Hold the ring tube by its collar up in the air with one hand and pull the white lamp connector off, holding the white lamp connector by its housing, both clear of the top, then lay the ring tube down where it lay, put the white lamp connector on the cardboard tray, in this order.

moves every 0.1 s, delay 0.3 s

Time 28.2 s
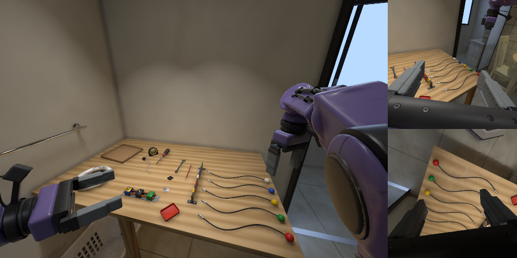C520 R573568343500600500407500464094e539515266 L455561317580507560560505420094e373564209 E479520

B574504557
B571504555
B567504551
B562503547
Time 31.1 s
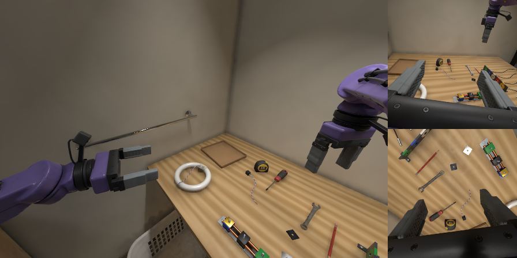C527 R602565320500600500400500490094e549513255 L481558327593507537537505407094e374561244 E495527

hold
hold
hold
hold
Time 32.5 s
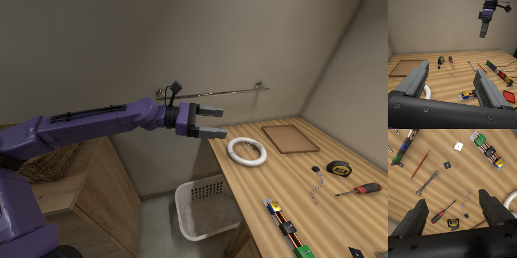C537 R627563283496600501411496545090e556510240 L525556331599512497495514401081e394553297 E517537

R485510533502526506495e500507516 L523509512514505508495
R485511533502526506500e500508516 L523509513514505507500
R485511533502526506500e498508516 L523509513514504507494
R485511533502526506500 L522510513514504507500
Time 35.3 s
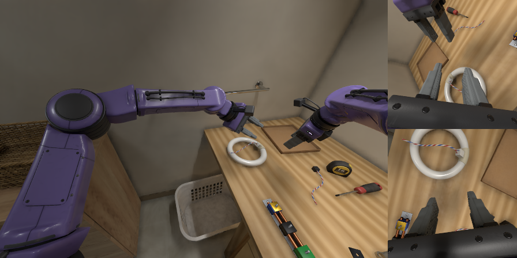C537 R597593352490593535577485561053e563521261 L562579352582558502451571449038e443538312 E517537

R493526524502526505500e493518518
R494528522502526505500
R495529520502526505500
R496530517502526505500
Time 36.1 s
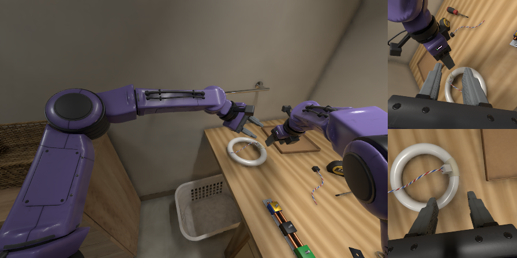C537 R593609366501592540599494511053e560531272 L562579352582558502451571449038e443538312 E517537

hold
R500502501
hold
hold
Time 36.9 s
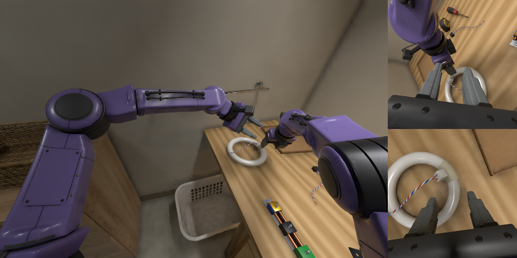C537 R593617370506591541599499489053e559537275 L562579352582558502451571449038e443538312 E517537

R502525510
R502530513
R502533514500499500500
R503532514
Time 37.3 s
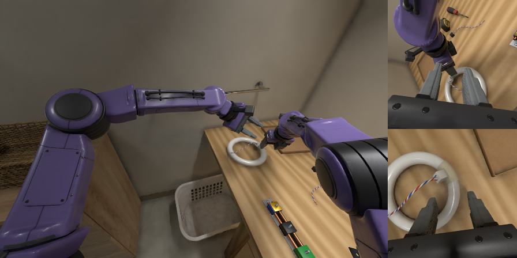C537 R593620371506591541599499489053e559538277 L562579352582558502451571449038e443538312 E517537

R503531513
R503526512
R502522511
R501515509
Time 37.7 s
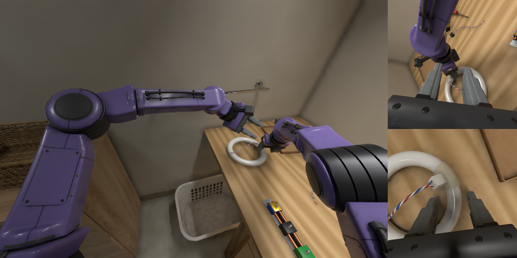C537 R594630375505591540599499490053e562546281 L562579352582558502451571449038e443538312 E517537

R500510507
R500506504
hold
hold
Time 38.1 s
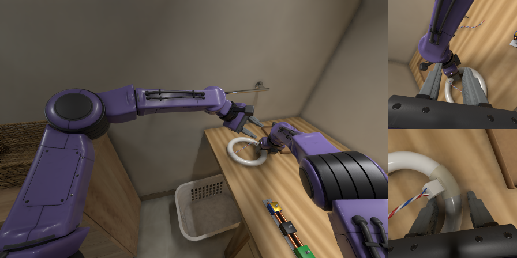C537 R594636379505591540599499490053e564553284 L562579352582558502451571449038e443538312 E517537

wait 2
R500499499
R500498499
hold
R500498499
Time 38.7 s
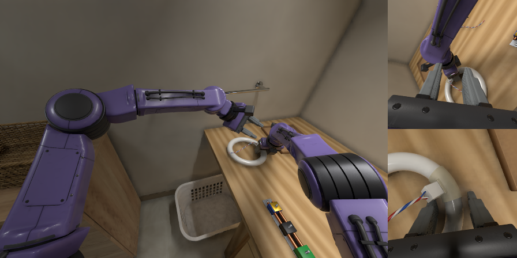C537 R594637380505591541599499490053e565555284 L562579352582558502451571449038e443538312 E517537

hold
R500499500500499500460
R500500500500499500460
R500500500500500500462
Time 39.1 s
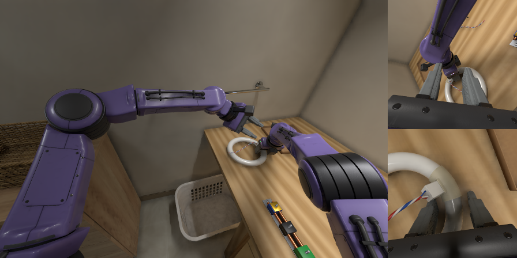C537 R594637379505591541599499490053e565554284 L562579352582558502451571449038e443538312 E517537

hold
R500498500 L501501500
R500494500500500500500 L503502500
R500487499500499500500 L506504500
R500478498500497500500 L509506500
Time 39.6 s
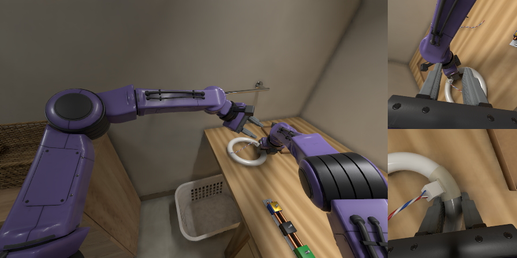C537 R594637379505591541599499490033e565554284 L562579352582558502451571449038e443538312 E517537

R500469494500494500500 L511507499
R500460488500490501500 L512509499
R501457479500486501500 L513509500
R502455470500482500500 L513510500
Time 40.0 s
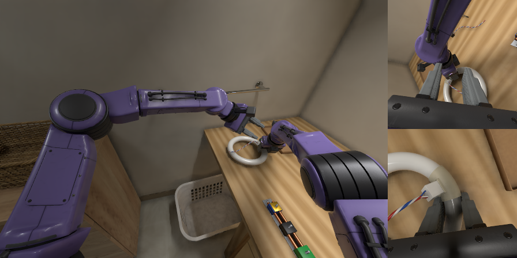C537 R594633379505591541600498492034e564552284 L563580352582558502451571449038e444538312 E517537

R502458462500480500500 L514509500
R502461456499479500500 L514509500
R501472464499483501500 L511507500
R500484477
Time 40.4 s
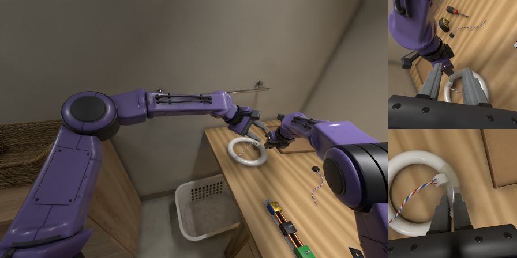C537 R595620373499591542600498506000e566542279 L567583352582558502451571449038e448540313 E517537

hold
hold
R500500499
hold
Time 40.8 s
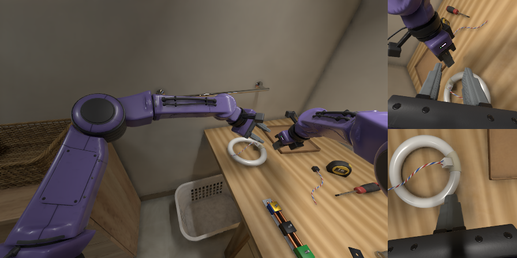C537 R595612363492591541597499522000e569529270 L571585352582558502451571449038e451541314 E517537

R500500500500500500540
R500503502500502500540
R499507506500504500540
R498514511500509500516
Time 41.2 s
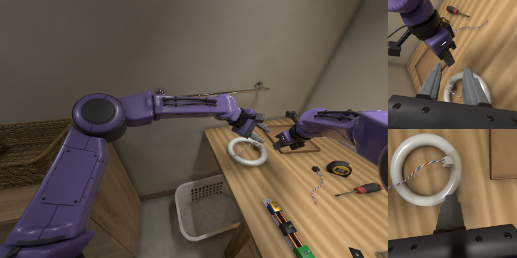C537 R595612362491591540597499523000e570529269 L571586352582558502451571449038e451541314 E517537

R498520517500513500500
R498526521500517500500
R498529524501519499500
R497532524501518499500
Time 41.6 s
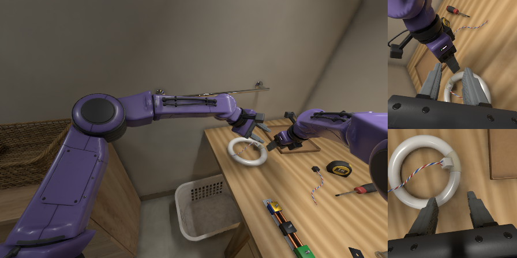C537 R595614364493591540598499518053e569530270 L571586352582558502451571449038e451541314 E517537

R498532523501516499500
R499533521500511500500
R500532519500507500500
R501530516
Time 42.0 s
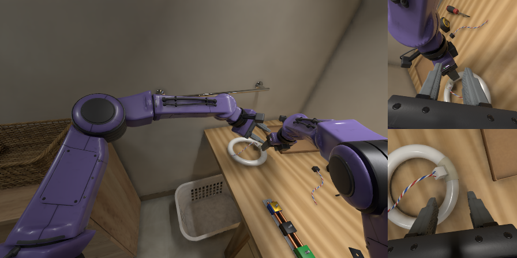C537 R594623371501591541600499499053e565538277 L571586352582558502451571449038e451541314 E517537

R501525514
R501519510
R501513508
R501508505
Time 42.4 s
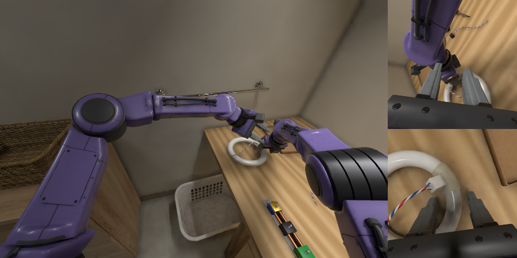C537 R594633377504591540600499491053e564548282 L571586352582558502451571449038e451541313 E517537

hold
hold
hold
R500500500501500500460
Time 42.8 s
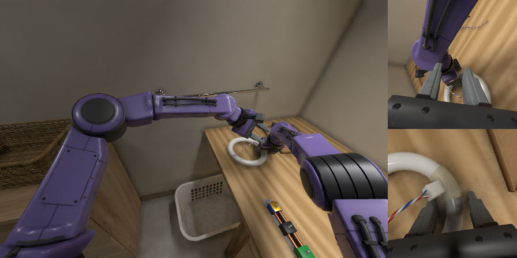C537 R595637380505591540600499491053e565554284 L571586352582558502451571449038e451541314 E517537

R500500500501500500460
R499500500500500500466
hold
hold
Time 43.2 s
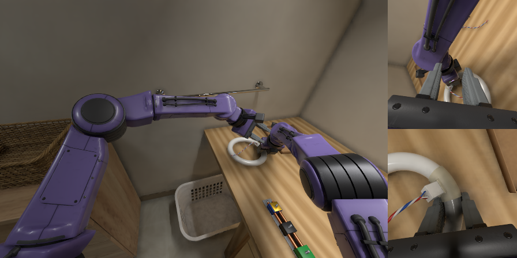C537 R595637380505591541600499491034e566555284 L571586352582558502451571449038e451541314 E517537

hold
R500499500
R500496500 L501500500
R500491500 L501501500
R500482499500499500500 L503502500
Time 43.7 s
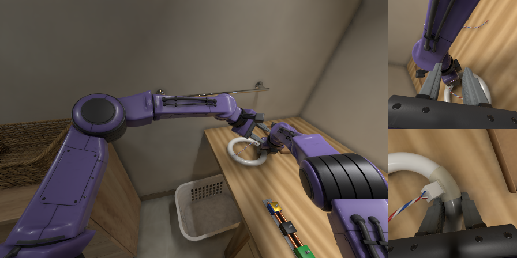C537 R595637380505591541600499491033e566555284 L571586352582558502451571449038e451541314 E517537

R500473496501496500500 L503502499
R500464490500492501500 L504503499
R500457483500488501500 L505503499
R501454473500484501500 L505503499
R501455465500481501500 L505503499
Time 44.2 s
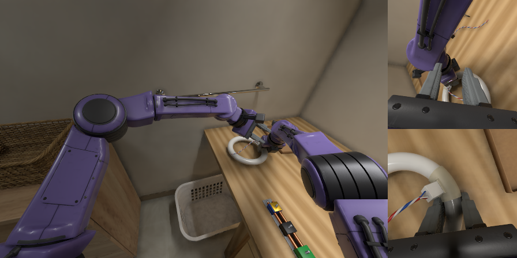C537 R595633379505591541600498492033e565552284 L571586352582558502451571449038e452542314 E517537

R502458457500480501500 L505503500
R501462452499479500500 L505503500
R502466449499480500500 L505503500
R501470448499480501500 L505503499
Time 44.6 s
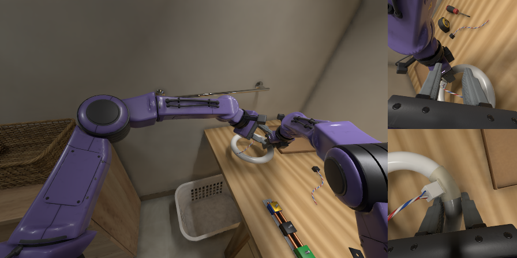C537 R595620373499591542600498507033e567540277 L573587352582558502451571449038e453542314 E517537

R501476454499483501500 L505503499
R500482463499486501500 L505503499
R500490476 L504503500
R500495488 L503503501
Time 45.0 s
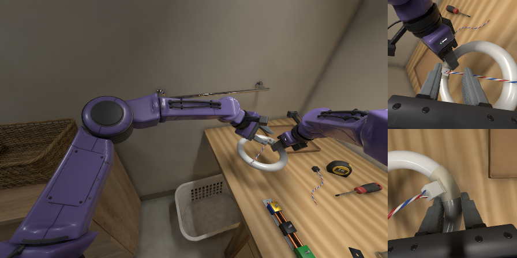C537 R596609359490591540596498528033e571526266 L574588352582558502451571449038e455543314 E517537

R500498495500498501500
hold
R500499499
hold
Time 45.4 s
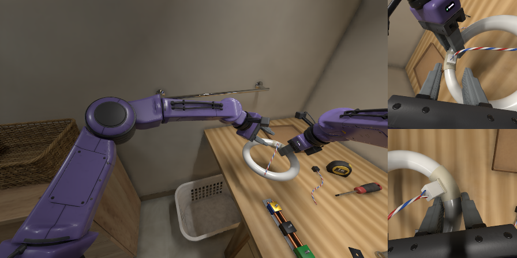C537 R596605350485591538592499539033e573520259 L576589352582558502451571449038e456544314 E517537

hold
hold
L504502499
L509505499500500500497
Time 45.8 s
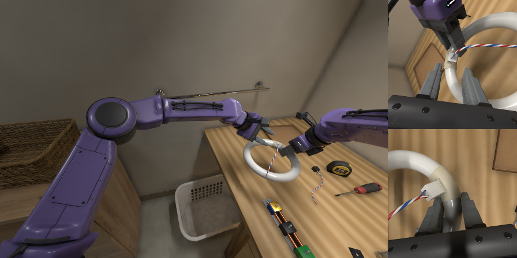C537 R596605349484591538592499540033e574520258 L576589352582558502451571449038e457544314 E517537

L516510499501501500500
L521513500
L523515500502502500500
L522515500
L519513500
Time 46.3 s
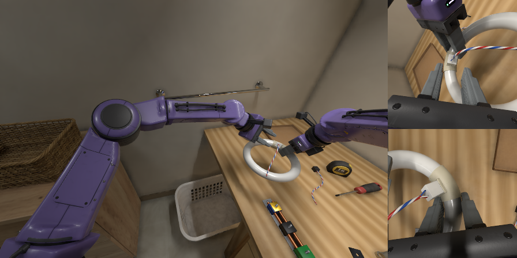C537 R596605349485591538592499540033e574520258 L579591352582558502451571450035e459545314 E517537

L516511500
L512508500
L509506500
hold
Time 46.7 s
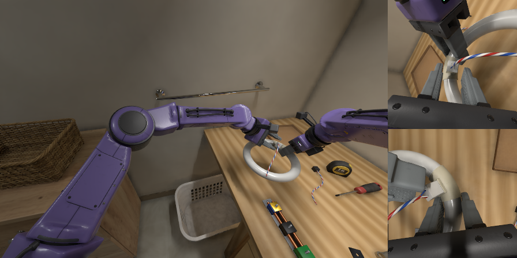C537 R596605349485591538592499540033e574520258 L585596352582558501450572451035e466549314 E517537

hold
hold
hold
L500500500500500500466
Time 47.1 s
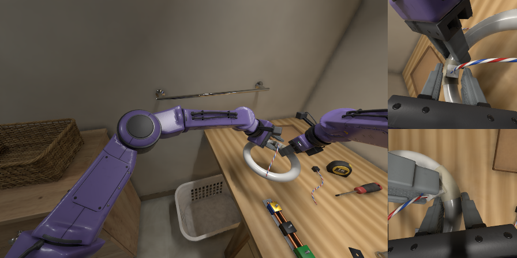C537 R596605349484591538592499540033e574520258 L588598352582558502450572451035e469551314 E517537

hold
hold
hold
hold
hold
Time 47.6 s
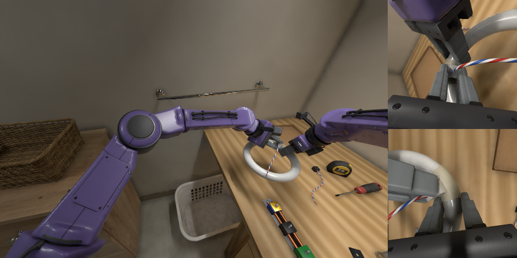C537 R596605349485591539592499540033e574520258 L588598352582558502450572451019e469551314 E517537

L498498500496498506500
L497496499493497511500
L496496499496499506500
L496497499503501496500
L496498499509503486500
L495498500511504483500
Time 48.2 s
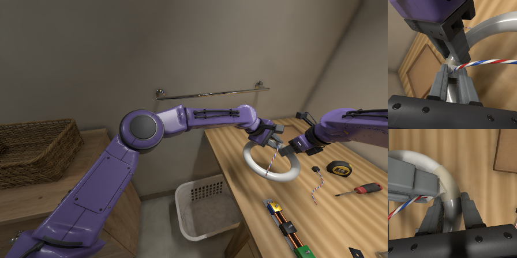C537 R596605349484591538592499540033e574520258 L588597352578563500447567448019e471551313 E517537

L496497500505502492500
L497496499497499505500
L499496499490496515500
R503501499 L499496499488495518500
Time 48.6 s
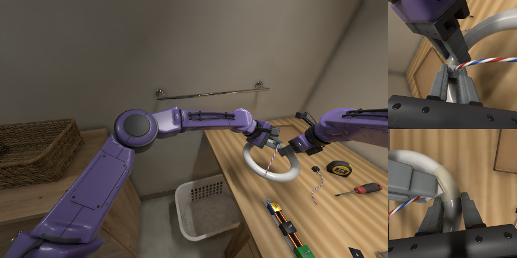C537 R596605349484591538591499541033e574520258 L588597352585553502454576455019e467551315 E517537

L498497500494498509500
L497498500502501497500
L496498500509503486500
L496498499511504483500
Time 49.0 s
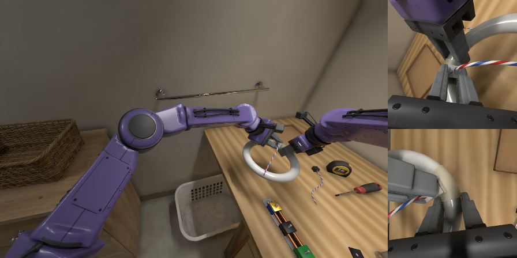C537 R595604349484591539591499541033e574520258 L587597352577564500446565447019e471549313 E517537

L496497499505501492500
L497496499497499504500e503496497
L498495499490496515500e520489487
L499496499488496518500
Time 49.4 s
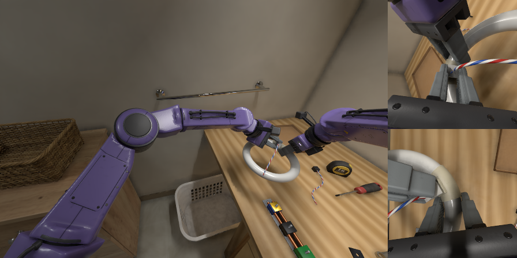C537 R595605349484591538591499541033e574520258 L587597351584555502452575454019e468550314 E517537

L498497500494498509500
L497498500502500497500
L496498500509503486500
L495497499511503483500
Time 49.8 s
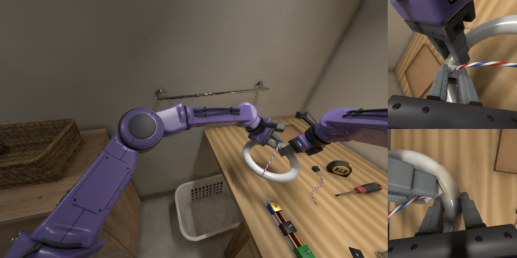C537 R595604349483591539591499541033e574519258 L587596351576565499445564447019e471549313 E517537

L496496499505502492500
L497496499497499505500
L498496500490496515500
L500498500488495518500
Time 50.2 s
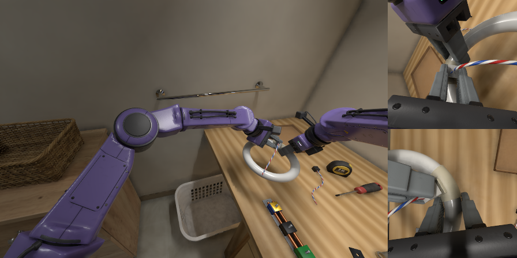C537 R595604349484591538591499541033e574520258 L587596351583556502452574453019e468550314 E517537

L500499499494498509500
L499499499502501498500
L498499500505502493500
L498499500
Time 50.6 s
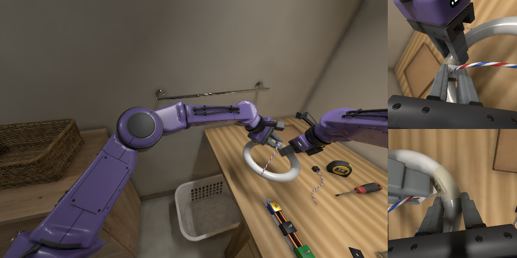C537 R596605349484591538592499540033e574520258 L586595351576566499445563445019e471548312 E517537

hold
L501500499501500499500
hold
hold
